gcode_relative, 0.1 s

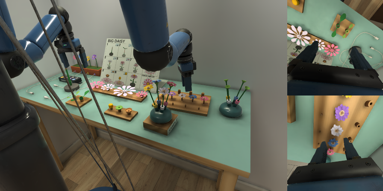R 513 -215 96, 4 -13 -99, 87 49 -3, 49. L 330 292 211, 10 3 -99, -29 96 0, 94. Base. Camera -201 -403 455, 75 45 -48, 48 -87 -7

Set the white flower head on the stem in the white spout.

T1 G91 G1 X0.1 Y3.8 Z-7.6 A0.0 B-0.5 C-0.3 S49.1
